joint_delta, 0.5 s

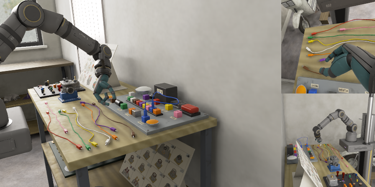R joints -22 41 -11 87 -22 76 -115, 472 -27 104, 27 -80 -53, -75 17 -64, 12, tips 13 22 104, 13 57 105, 5 36 62. Torso joints 579. Base. Camera 139 -911 378, 45 85 -26, 88 -48 -6

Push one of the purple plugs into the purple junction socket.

R475570521495431570387500t500500500i500500500m500500500 B500500500
